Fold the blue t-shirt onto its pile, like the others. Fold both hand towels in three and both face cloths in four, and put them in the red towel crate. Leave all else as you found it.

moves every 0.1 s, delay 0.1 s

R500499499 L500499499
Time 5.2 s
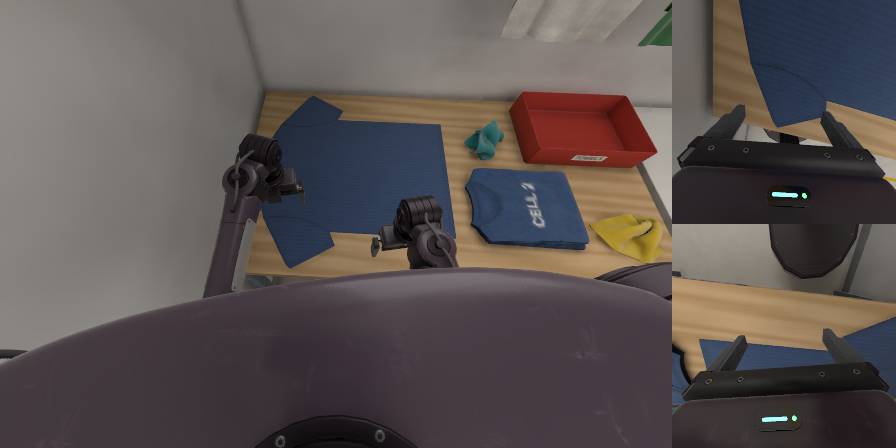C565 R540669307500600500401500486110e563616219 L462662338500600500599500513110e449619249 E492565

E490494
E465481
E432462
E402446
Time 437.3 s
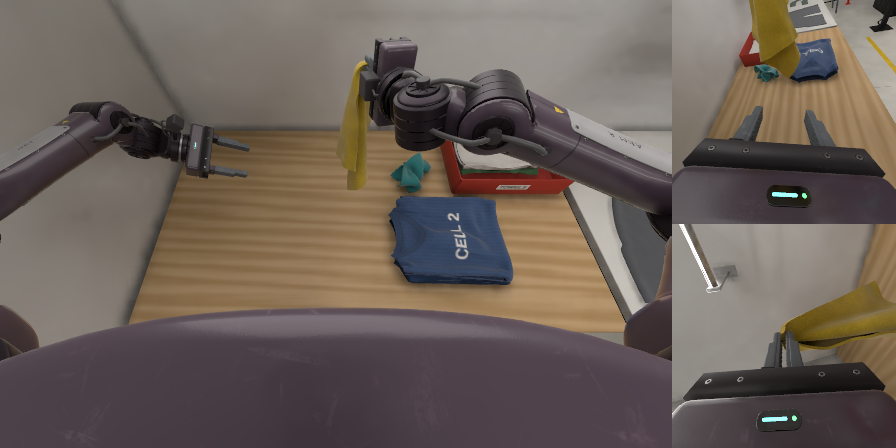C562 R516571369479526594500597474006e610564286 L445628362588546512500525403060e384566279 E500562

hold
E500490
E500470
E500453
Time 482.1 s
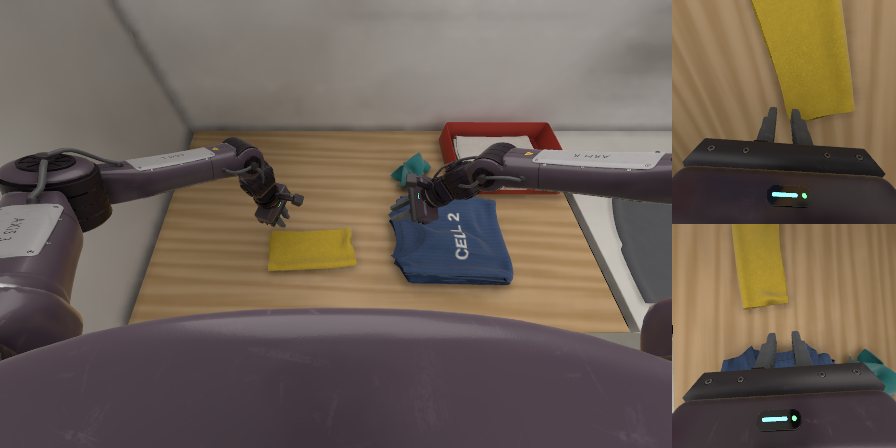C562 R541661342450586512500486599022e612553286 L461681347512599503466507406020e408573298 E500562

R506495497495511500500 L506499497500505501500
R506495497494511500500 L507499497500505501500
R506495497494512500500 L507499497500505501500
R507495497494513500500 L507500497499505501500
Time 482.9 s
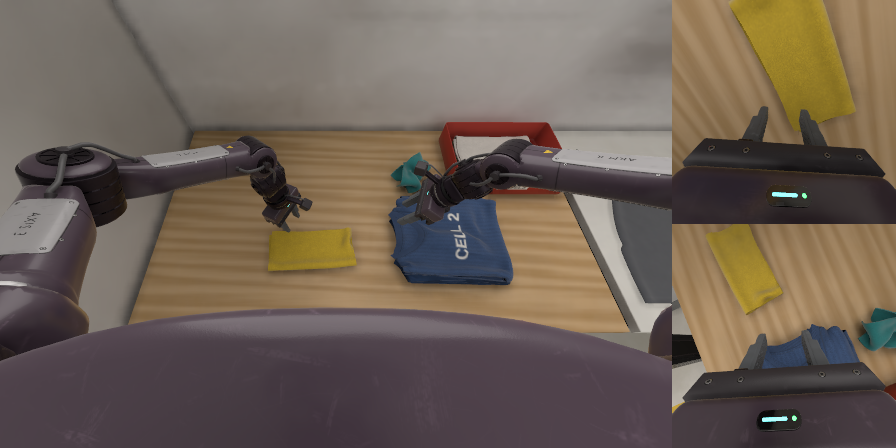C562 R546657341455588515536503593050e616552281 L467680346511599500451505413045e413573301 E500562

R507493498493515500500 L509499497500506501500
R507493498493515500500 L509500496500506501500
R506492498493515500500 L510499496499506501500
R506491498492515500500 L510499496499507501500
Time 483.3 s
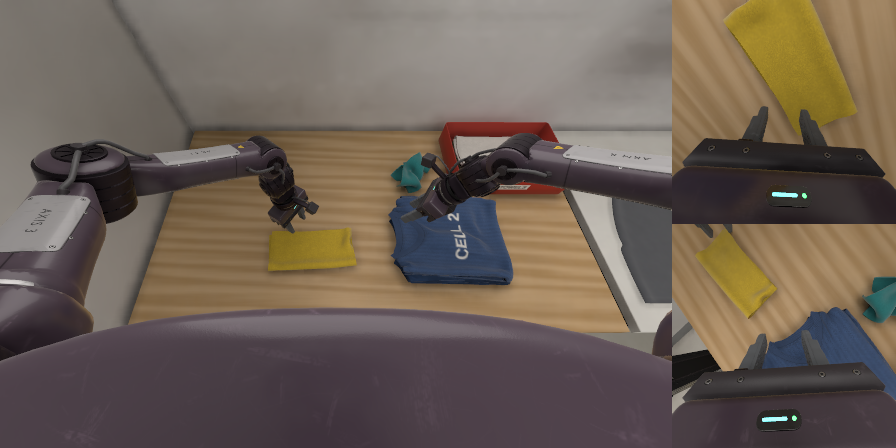C562 R550654340458590515556513582050e618552279 L471681344509600499443504418045e417573303 E500562

R506491498492515500500 L510499496500507500500
R506491499492516499500 L509499496500507500500
R506491498492516499500 L510499496500507501500
R506491499493516500500 L510500496500507501500
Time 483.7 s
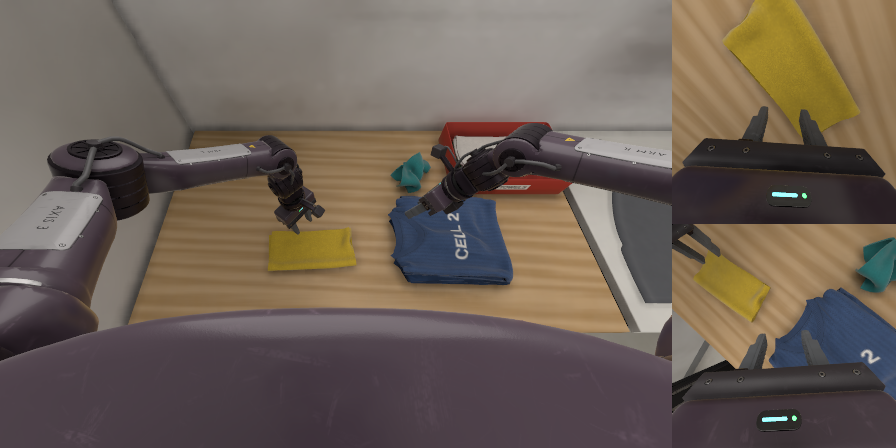C562 R553651340462591513574522563050e619551277 L476680343508600497435503424045e421572304 E500562

R506491499492516500500 L510500496499506501500
R506490498492517500500 L511499496499507501500
R505490499492517500500 L511499496500507501500
R505491498492516500500 L511499496500507501500
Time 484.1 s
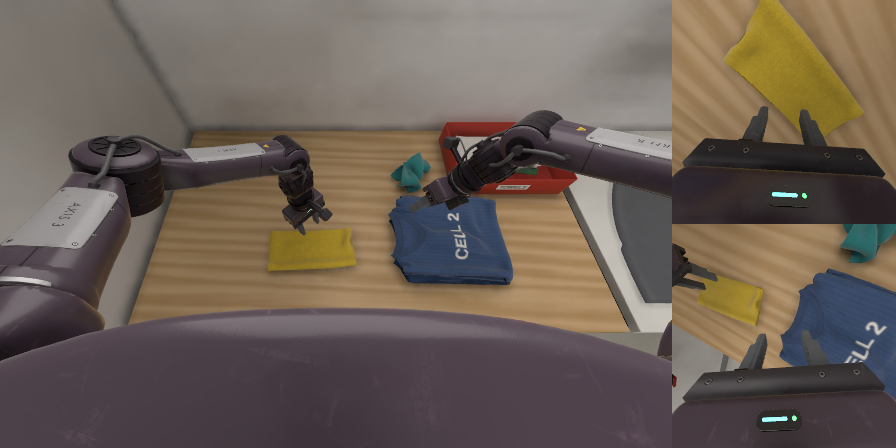C562 R556647340465593511587528539050e620550276 L481681342506600495427501432045e427573306 E500562

R504489499494516501500e500494501 L511499496500507501500
R504489499495516503500e503496498 L511499496500508501500
R504489500498516505500 L511499495500509501500e518497504
R504489499500516507500 L511499496500509501500
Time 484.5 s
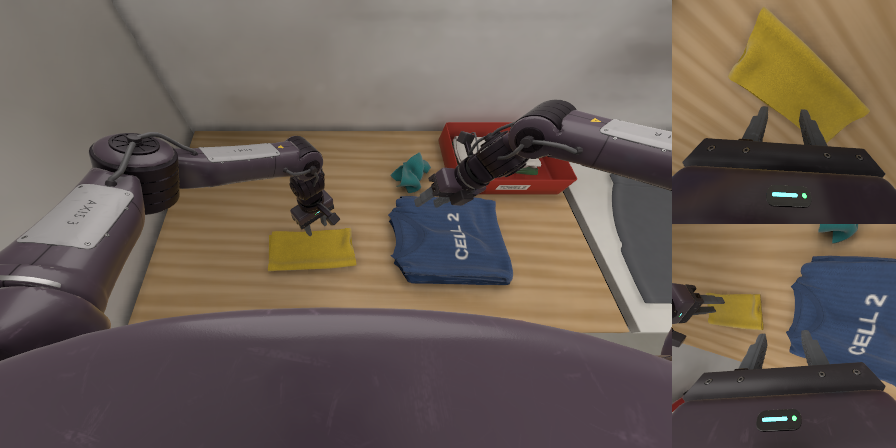C562 R558643340465593511593533513050e621548274 L486681341503600495420500440045e432572307 E500562

R504489500501516508500 L512499497501508502500
R504489501501516508500 L512500495501508502500
R503488502501516507500 L511500495501509502500
R503488502501515507500 L510500496501509502500
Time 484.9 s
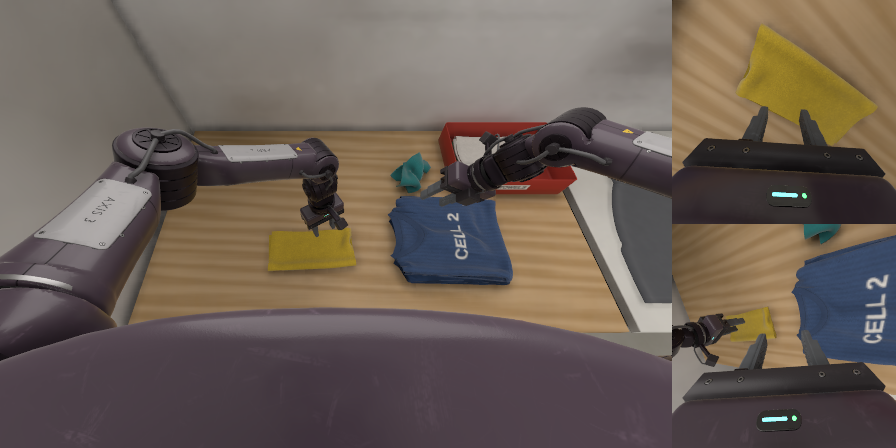C562 R560638341459589521589544490050e625549265 L492681339500600495413498452045e439572308 E500562

R502488503502515508500 L510500496500509501500
R502488503502515507500 L511500496500509501500
R503488503501515507500 L512499496501508502500
R503487503501515507500 L511499496501508502500
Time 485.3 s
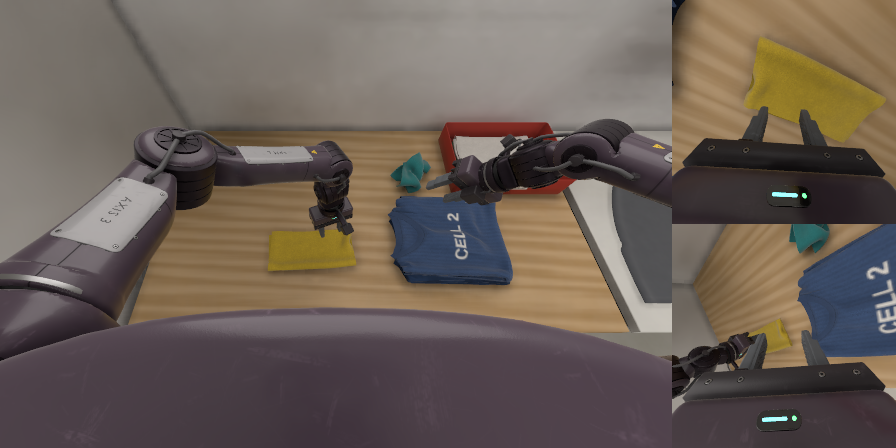C562 R562633342455583533579554471050e628550257 L497681338497600496407496464045e446571308 E500562

R502488502501514507500 L510500496501508501500
R502488503501513507500 L510500496500507501500
R501488504501513506500 L510500496500507501500
R501488504501513506500 L510500496501507502500
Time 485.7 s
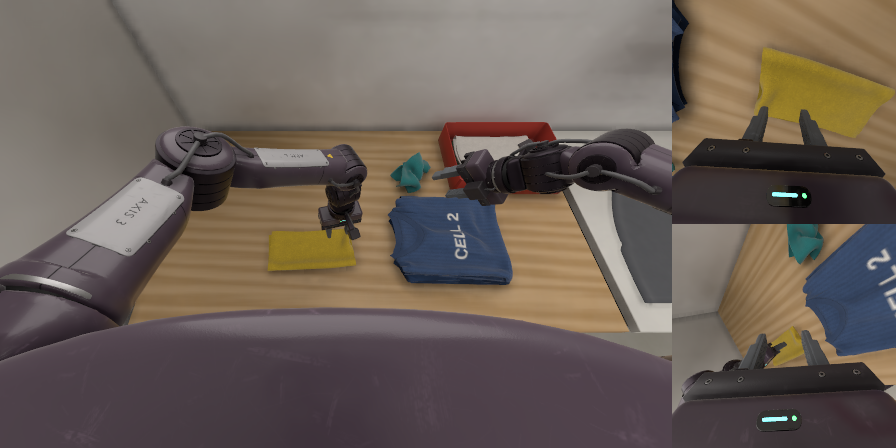C562 R563628344455578544564562456050e629550251 L502681337494600497403494476045e452571308 E500562

R501489503501512506500 L509500496501507502500
R502489503501512506500 L509500496500507501500
R501489503501511505500 L509500496500506501500
R500490503501510504500 L508500497501505501500
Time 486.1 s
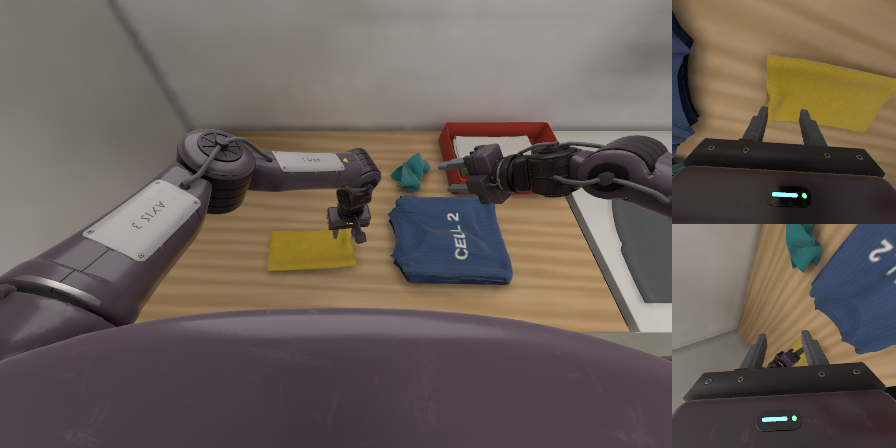C562 R564624346457573553549568445050e630549246 L507682336491600498401491486045e458572307 E500562

R499494501501506503500 L504499498501503500500
hold
R499499499
L499499499500500500500
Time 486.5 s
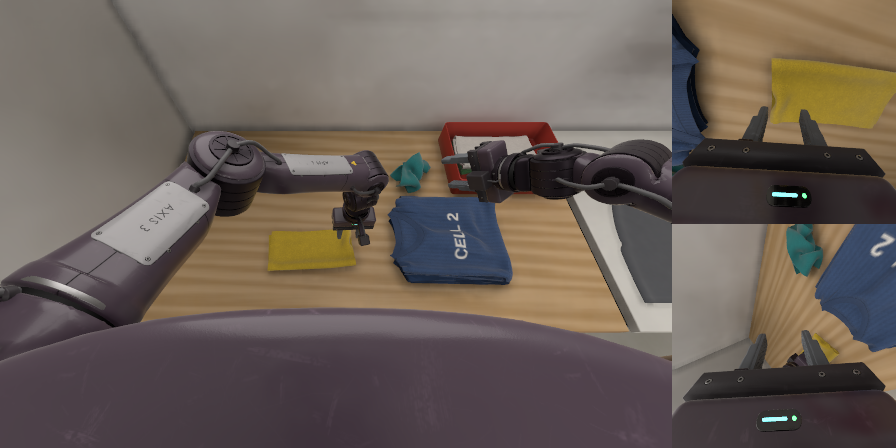C562 R565621347459571558540571442050e630549245 L509682336491600499401491491045e461572306 E500562

hold
hold
hold
hold
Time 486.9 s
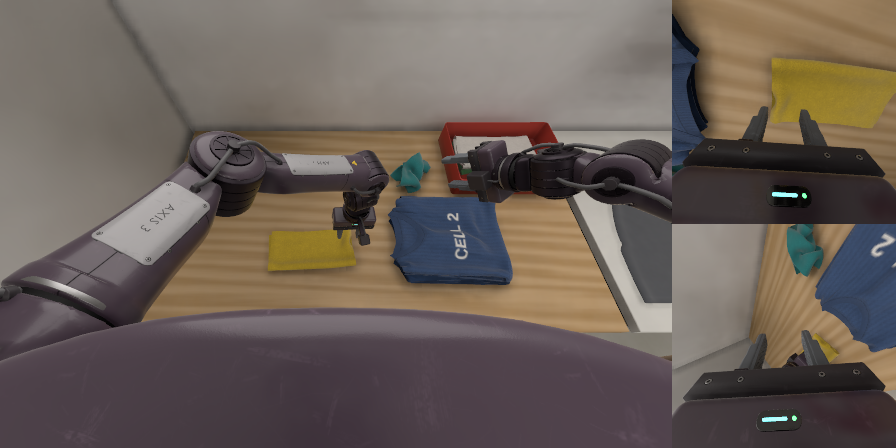C562 R565621347459571558540571442050e630549245 L509682336490600499401490491045e461572306 E500562

R498499499 L498500498
R497499500 L497501499
hold
hold
R499499498
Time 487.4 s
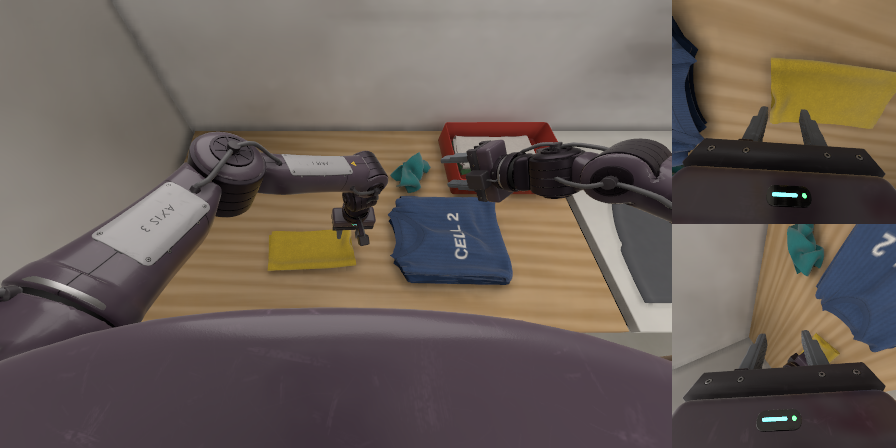C562 R565621348459571558540571442050e630549245 L509682336491600499401491491045e461572306 E500562

hold
L499498498e502503499
Le498513496
Le496519494
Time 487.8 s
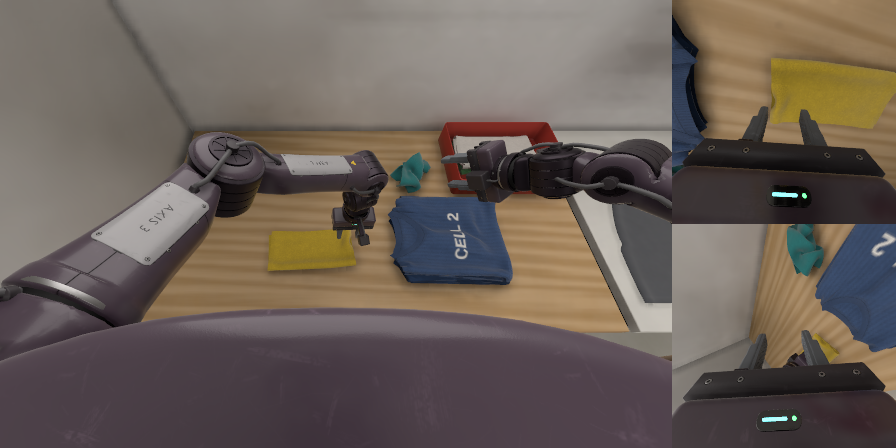C562 R565621347459571558540571442050e630549245 L509682336490600500401490491045e461572306 E500562

Le496521492
Le497521491
Le498520490
Le500519490
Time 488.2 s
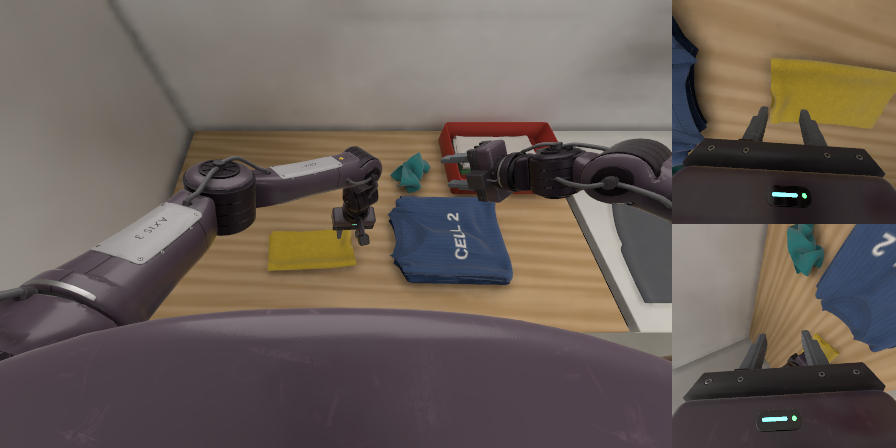C562 R565621347459571558540571442050e630549245 L509682336491600499401491491045e458581303 E500562

Le501518490
Le501518489
Le501517488
Le502516487
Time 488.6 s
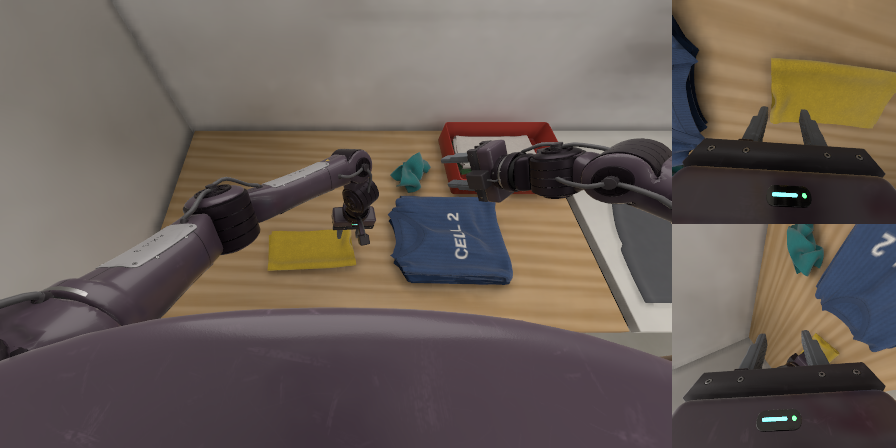C562 R565621347459571558540571442050e630549245 L509682336490600499401490491045e456589298 E500562

Le503516487
Le503516486
Le504516485
Le504515484
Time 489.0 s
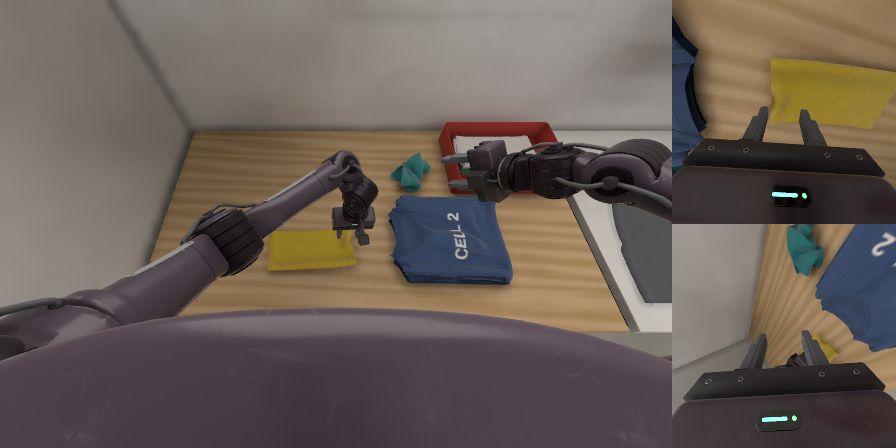C562 R565621347459571558540571442050e630549245 L509682336490600499401490491045e456597292 E500562

Le504515484
L500499499e504515483
Le504514482
Le503513482
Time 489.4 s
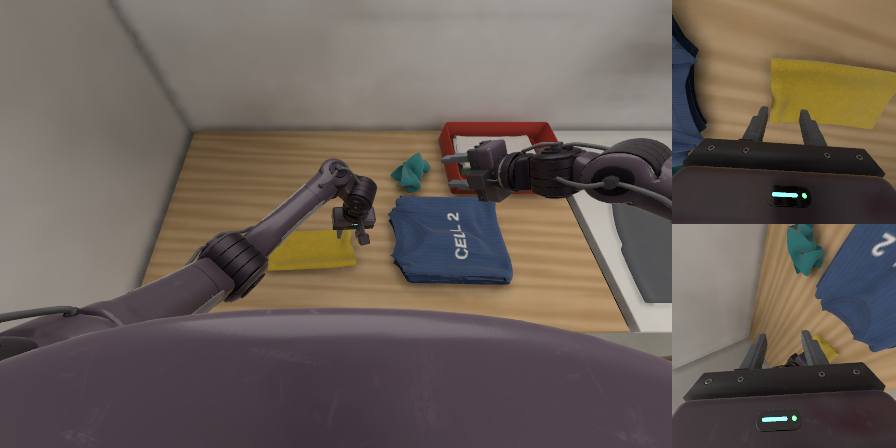C562 R565621348459571558540571442050e630549245 L509682336491600499401490491045e457604284 E500562

Le502512482
Le501510483
L499499499e501507489
Le501502496
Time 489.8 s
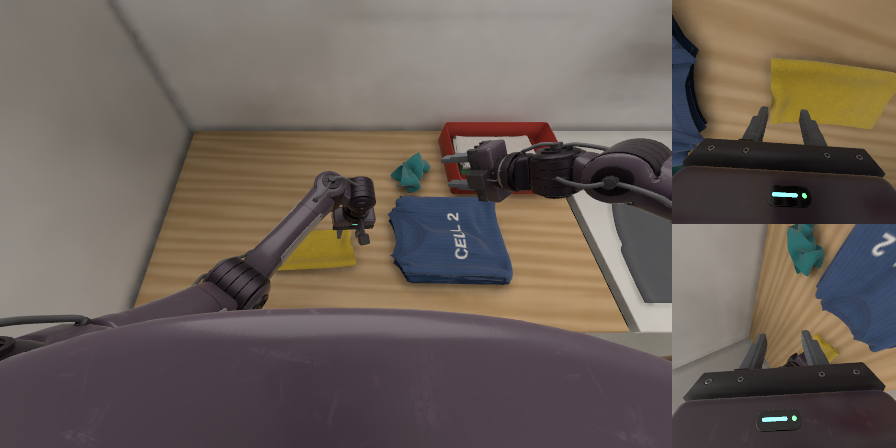C562 R565621348459571558540571442050e630549245 L509682336490600499401490491045e457610275 E500562

hold
L499499499
hold
hold
hold
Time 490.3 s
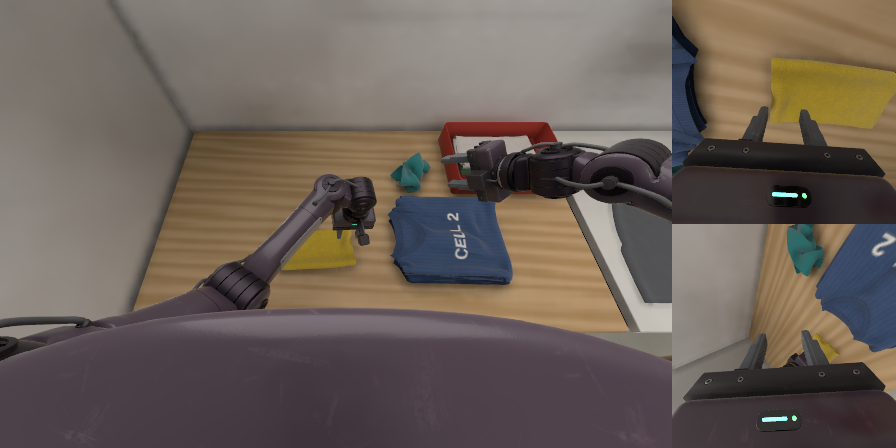C562 R565621348459571558540571442050e630549245 L509682336490600499401490491045e457611274 E500562

hold
hold
Re500505501 Le502498503
hold
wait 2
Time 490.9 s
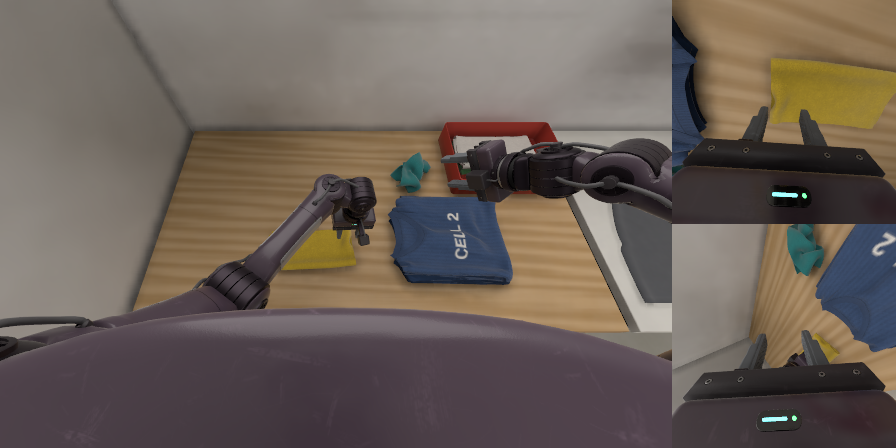C562 R565621347459571558540571442050e630550245 L509682336490600499401490491045e457611274 E500562

Re500506501 Le501498503
hold
hold
Re500506501 Le501498503
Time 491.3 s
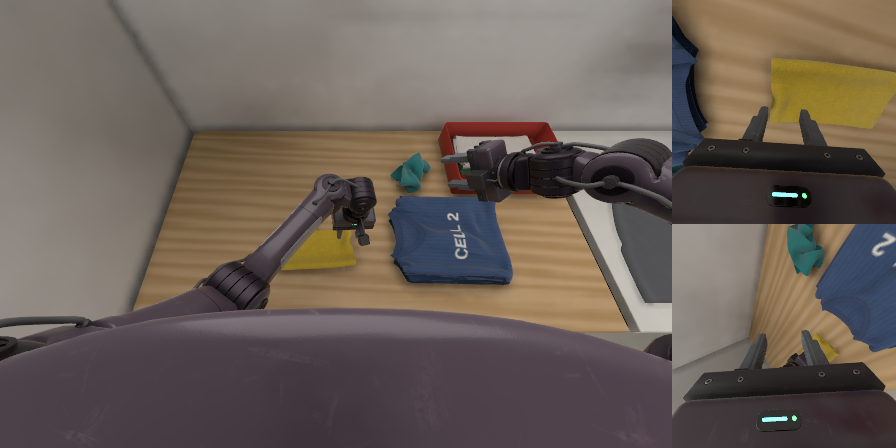C562 R565621348459571558540571442050e630551245 L509682336490600499401490491045e457611274 E500562

hold
Re499507500
hold
Re499509500 Le502499502
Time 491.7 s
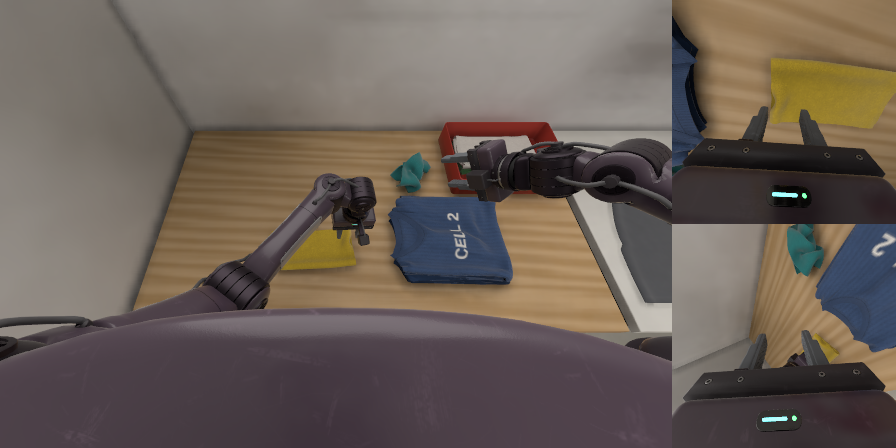C562 R565620348459571558540571442050e630552244 L509682336490600499401490491045e457611274 E500562

hold
Re499511498
hold
R499500498e498516498
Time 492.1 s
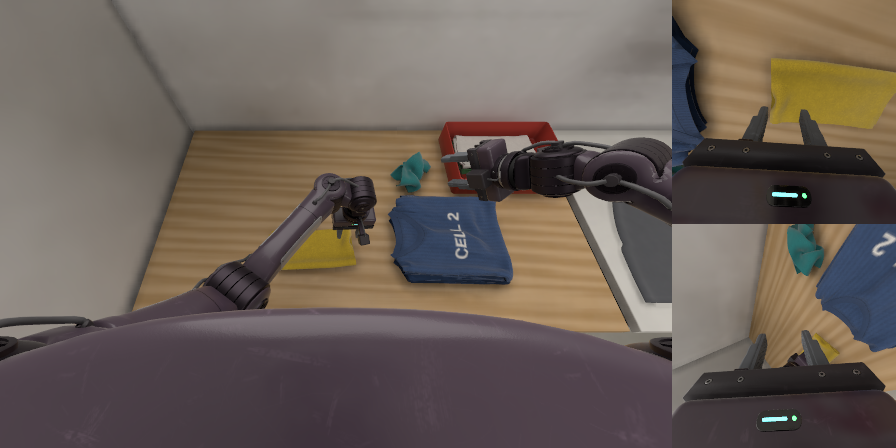C562 R565620348459570558540571442050e630555243 L509682336490600499401490491045e457611274 E500562

Re497521498
Re496523497
Re495527495
Re492533496
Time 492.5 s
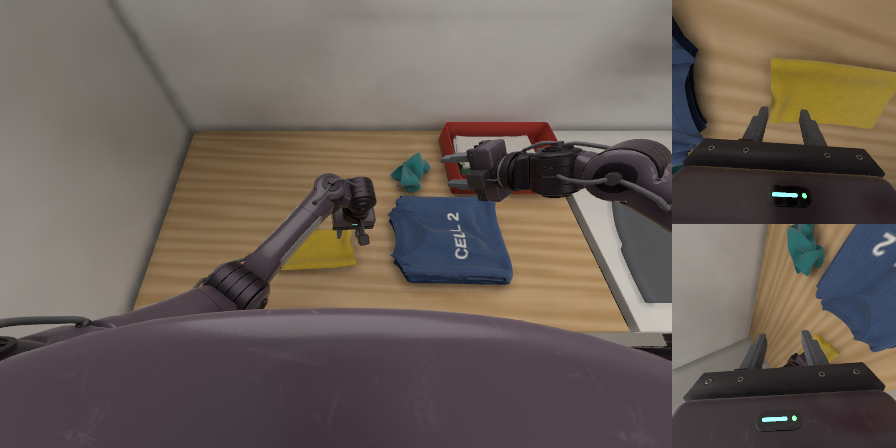C562 R565621348459571558540571442050e629562242 L509682336490600499401490491045e457611274 E500562

Re489537497
Re486538498
Re482540499
Re480539501
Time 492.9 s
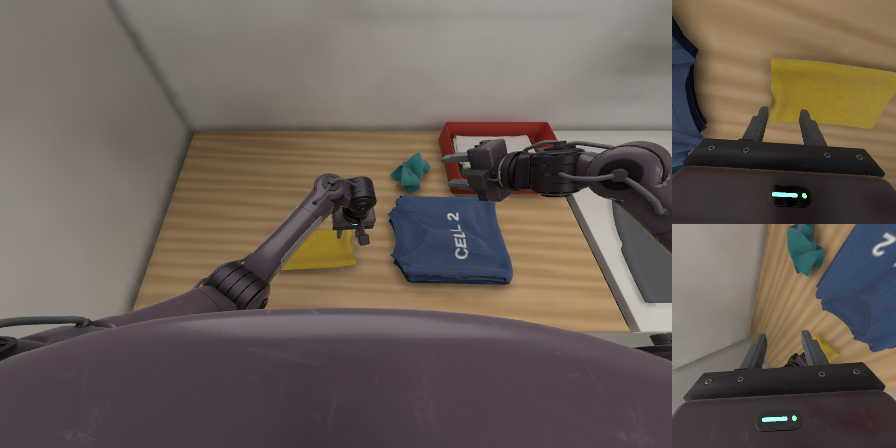C562 R565621348459571558540571442050e625576240 L509682336490600499401490491045e457611274 E500562

Re478537503
R499499499e476534505
Re483522505
hold
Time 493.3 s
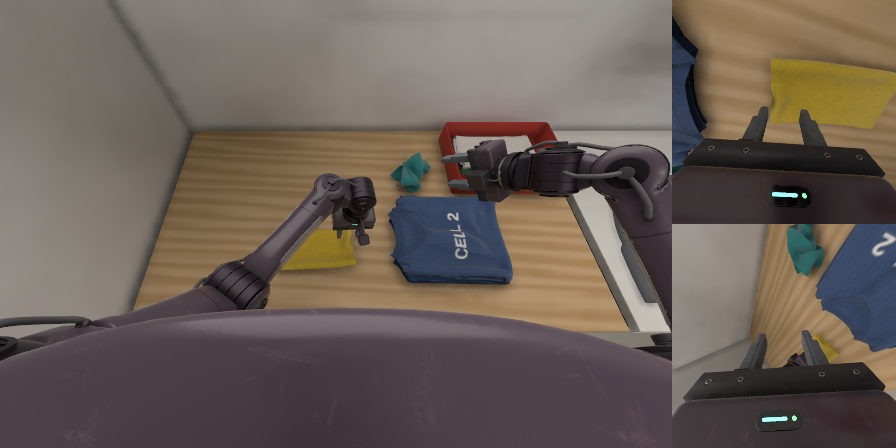C562 R565621348459571558540571442050e615593240 L509682336490600499401490491045e457611274 E500562

hold
hold
R499501498 L499501499
R499507499e499509502 L499508499e501507502
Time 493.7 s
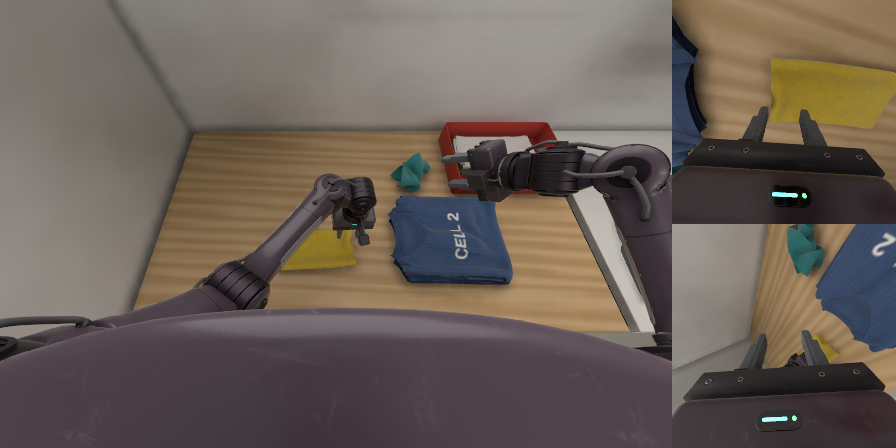C562 R565621348459571558540571442050e613595240 L509682336490600499401490491045e457611274 E500562

R499516499e499518502 L499516499e501516501
R499521499e499522502 L499521498e501519502
R499522499e500521501 L499521499e501518503
R499519499e500520502 L499518499e501519502
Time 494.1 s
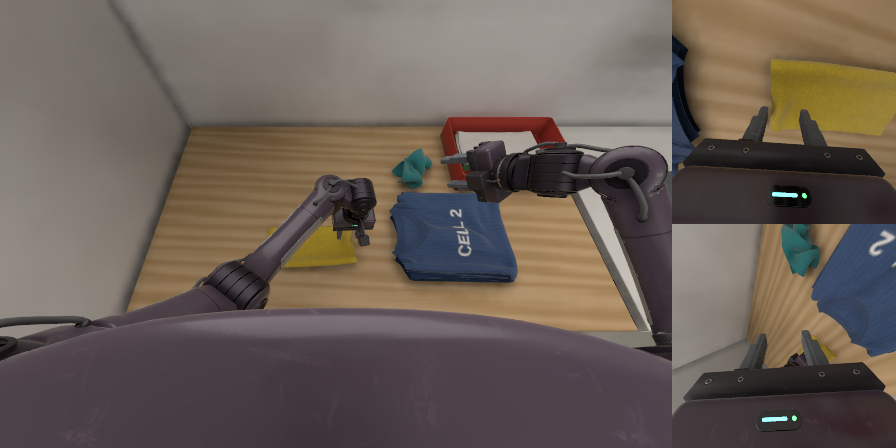C562 R565622348459571558540571442050e613594240 L509683336490600499401490491045e457610274 E500562

R499511498e501515503 L499511499e502516501
Le502507501
hold
hold
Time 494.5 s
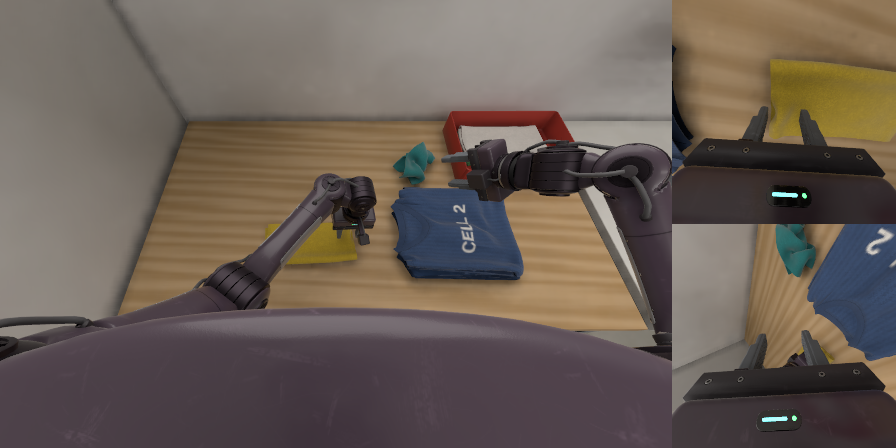C562 R565621348459571558540571442050e613595240 L509682336490600499401490491045e457612274 E500562

hold
R499500499 L499500499
L499501499
L500504498
L501508496
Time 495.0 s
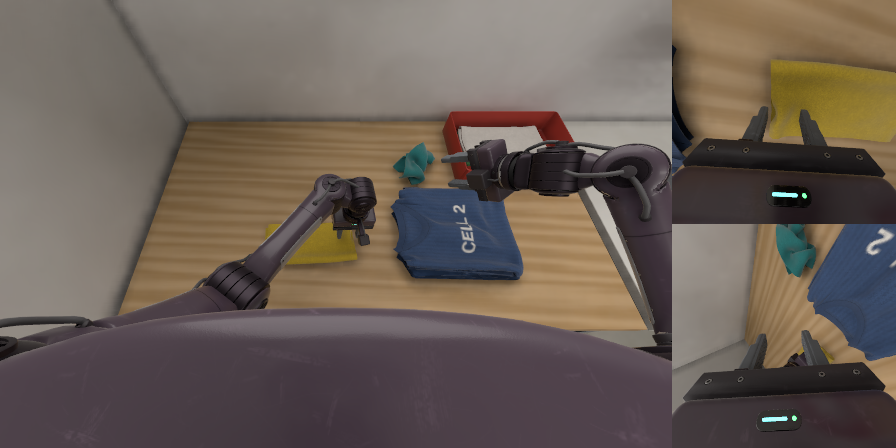C562 R565621348459571558540571442050e613595240 L509682336490600499401490491045e457611274 E500562

L502510496500501500500
L502510497
L501510498
L499510498
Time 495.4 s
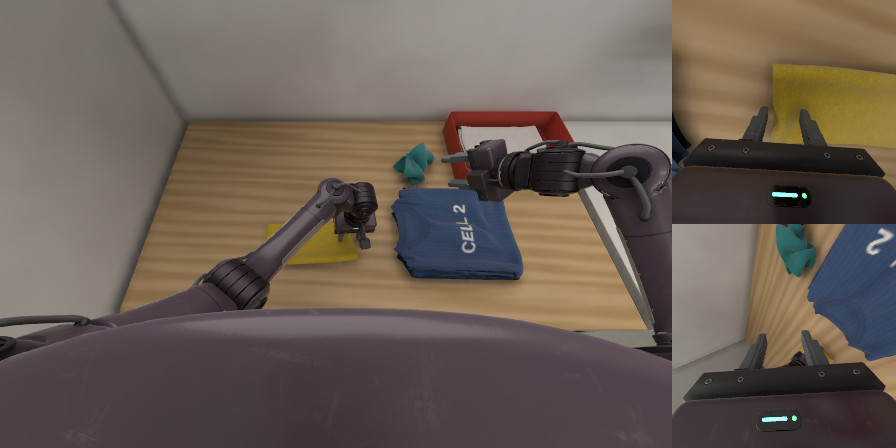C562 R565621348459571558540571442050e613595240 L510687335490600499401490492045e457611275 E500562

L498509499
L498507499
hold
hold
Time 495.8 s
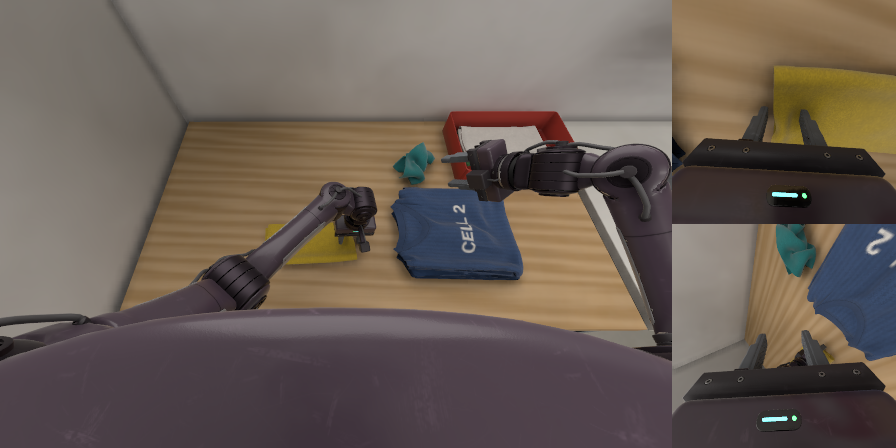C562 R565621348459571558540571442050e613595240 L510690335490600499401490492045e457610277 E500562

L499503499
hold
hold
L498503499500500500497
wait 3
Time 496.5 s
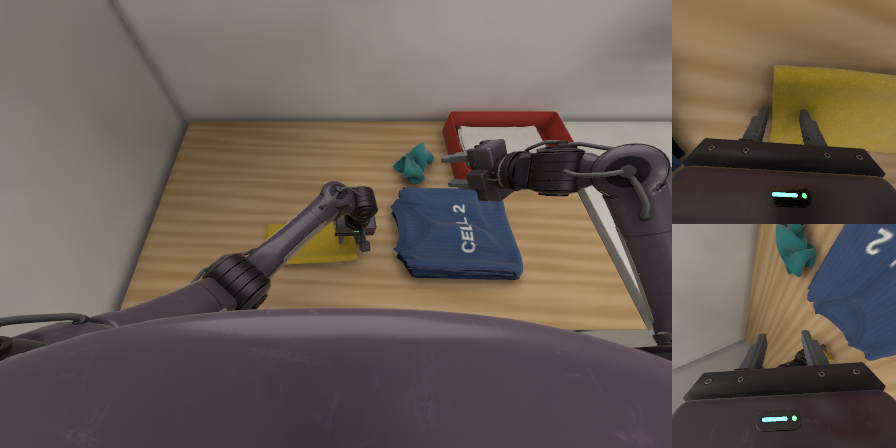C562 R565621348459571558540571442050e613595241 L510690335490599499401490492045e457610277 E500562

hold
L499503498500500499497
hold
L499503498500500500497
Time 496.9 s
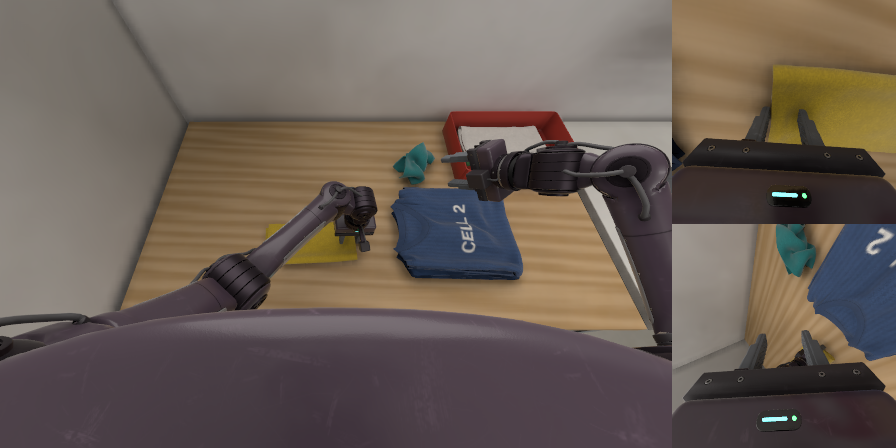C562 R565621348459571558540571442050e613595241 L510690335490599499401490492040e457610277 E500562

hold
L500503498500500499497
hold
L500503498500500499497
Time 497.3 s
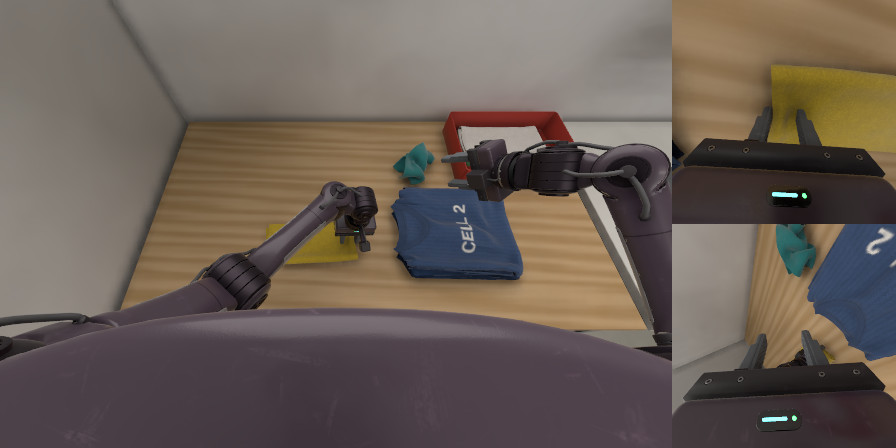C562 R565621348459571558540571442050e613595241 L510690335489599499401489492035e458610277 E500562

hold
L500503498500500499497
hold
L500503498500500498497
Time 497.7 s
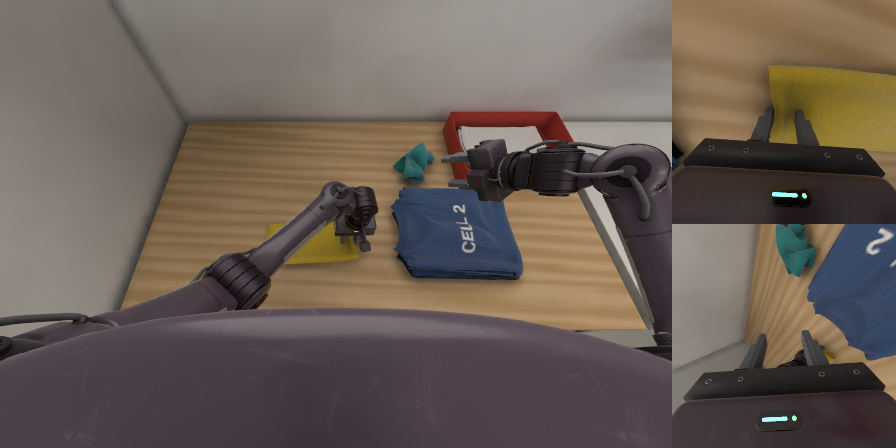C562 R565621348459571558540571442050e613595241 L510690335489599499401489492031e458610277 E500562

hold
L499503498500500499497
hold
L500503497500500499497
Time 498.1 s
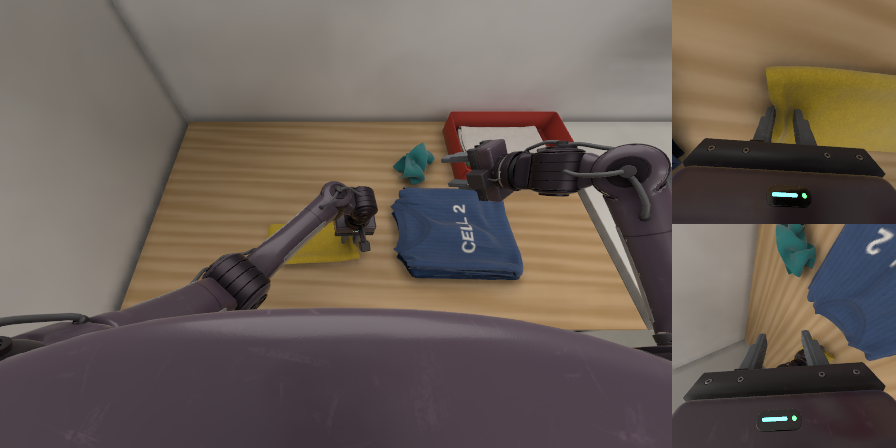C562 R565621348459571558540571442050e614595241 L510690335489599500401489492026e458610277 E500562

hold
L499504497500500499497
hold
L500503497499500499497
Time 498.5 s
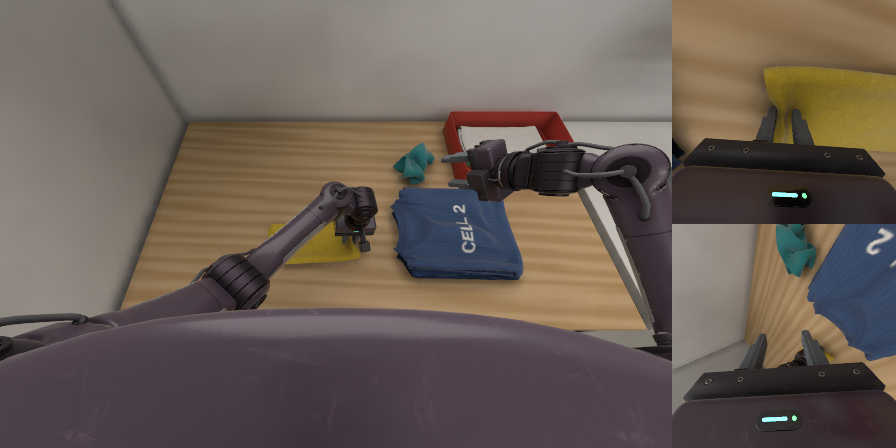C562 R565621348459571558540571442050e613595241 L510690335489599500401489492022e457610277 E500562

hold
L500504498500500499497
hold
L499504497500500499497
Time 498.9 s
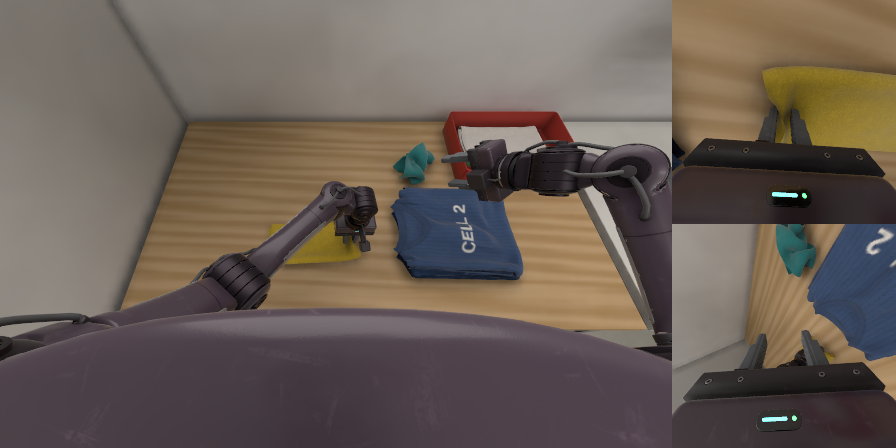C562 R565621348459571558540571442050e614595241 L510690335489599500401489492018e458610277 E500562

hold
L499504497499500499497
hold
hold
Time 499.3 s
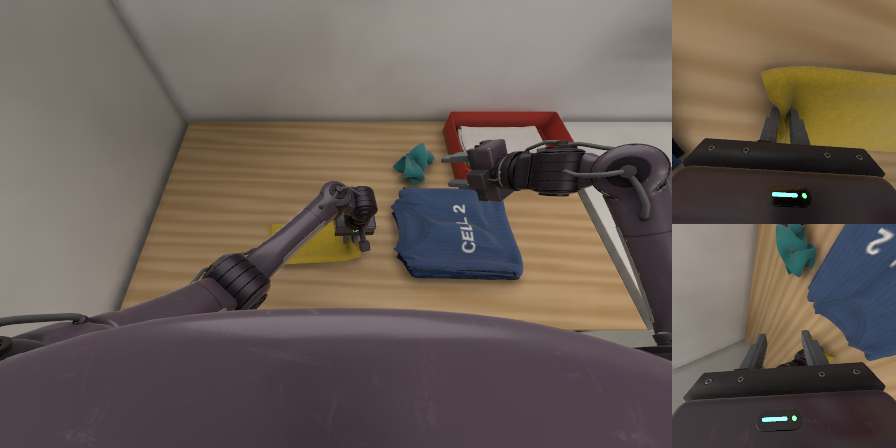C562 R565621348459571558540571442050e614595241 L510690335490599499401490492015e458610277 E500562

hold
L498504497
L497504497
L496504497500500499497
L495504497
L494504497
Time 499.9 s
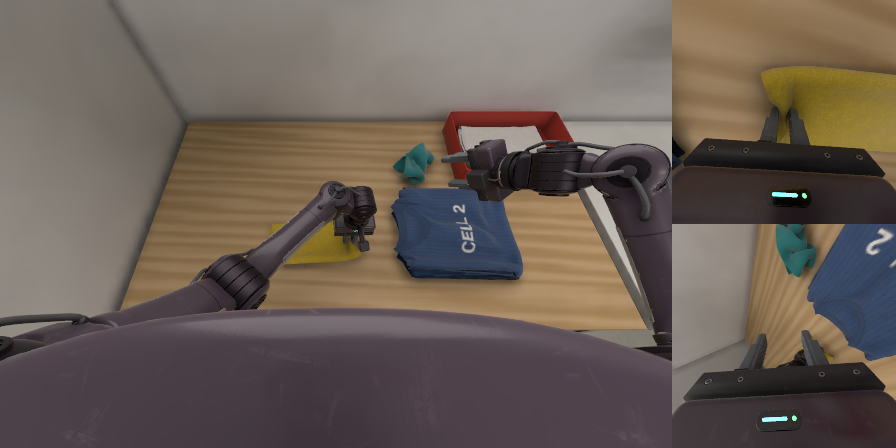C562 R565621348459571558540571442050e613595241 L510690335490600500401490492014e457610277 E500562

L493503497500499500497
L493503497
L493504497499500500500
L494504497
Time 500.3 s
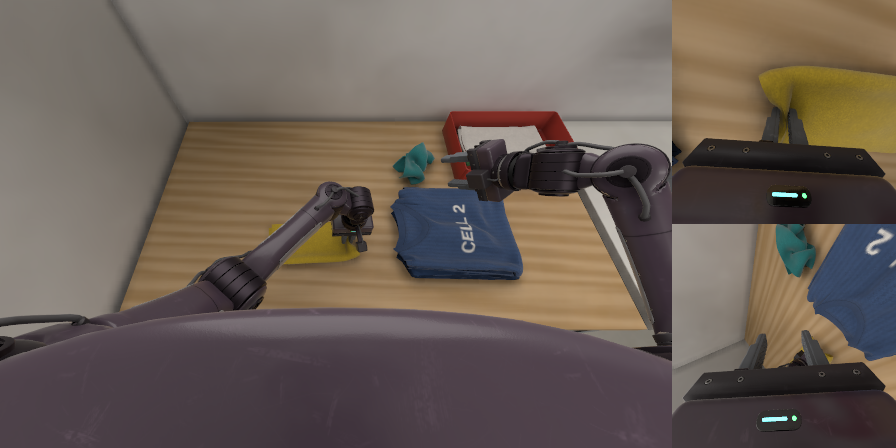C562 R565621348459571558540571442050e613595241 L508690335490600500401490492012e455611276 E500562

L493503497
L493503497
L494503497
L495503497
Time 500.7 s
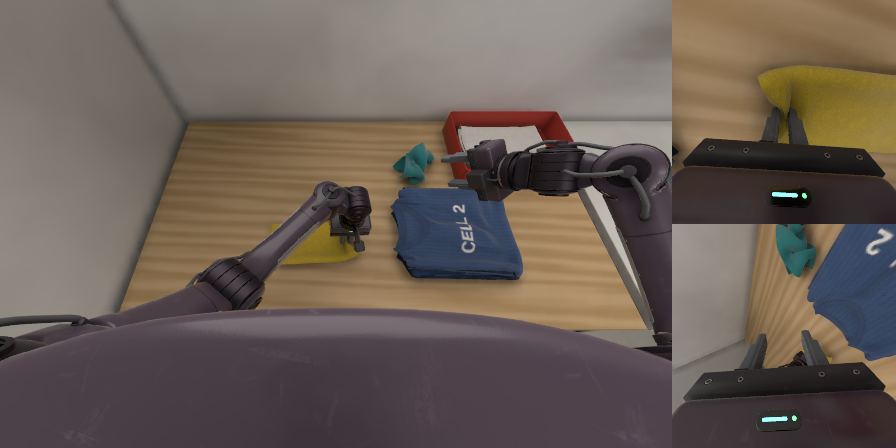C562 R565621348459571558540571442050e613595241 L507690335491600499401491492012e455611276 E500562

hold
hold
L496503497500500500494
L496503497500500500494
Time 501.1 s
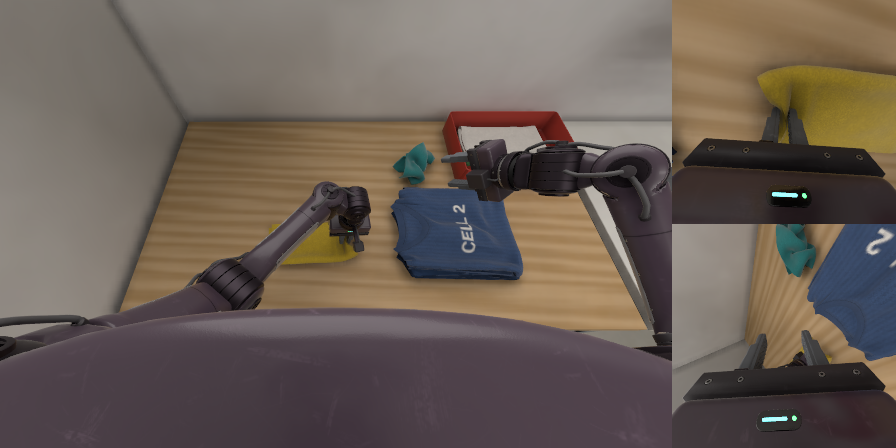C562 R565621348459571558540571442050e613595241 L507690335491600499401491492012e454611275 E500562

L497503497500500500494
hold
hold
hold
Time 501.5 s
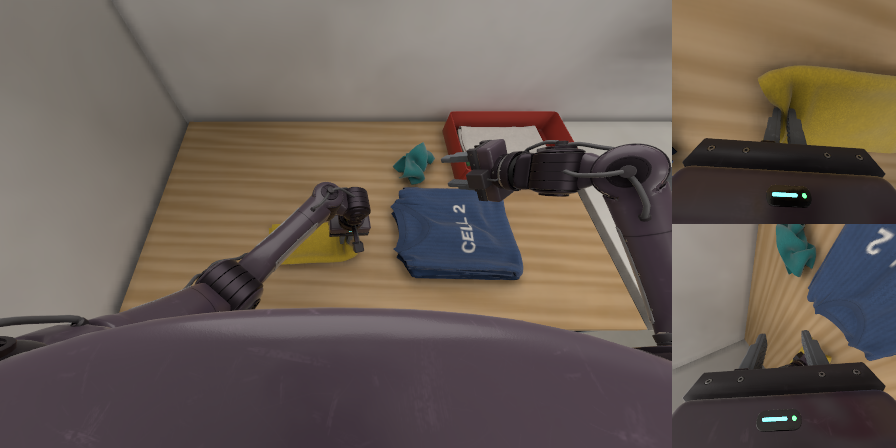C562 R565621348459571558540571442050e613595241 L507690335491600500401491492009e454611275 E500562

hold
hold
L497504497499500500500
hold
L497503497
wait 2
Le500493511
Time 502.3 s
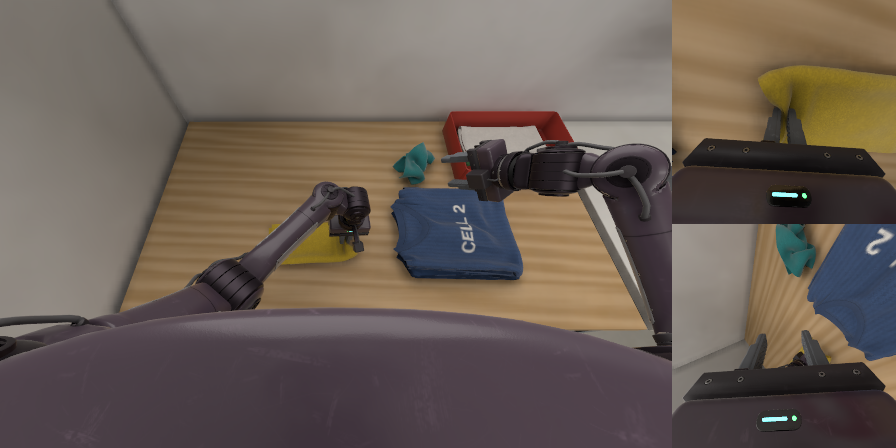C562 R565621348459571558540571442050e613595241 L506690335491600500401491492009e454611275 E500562

Le500488518
Le500487519
Le501487519
Le501486519
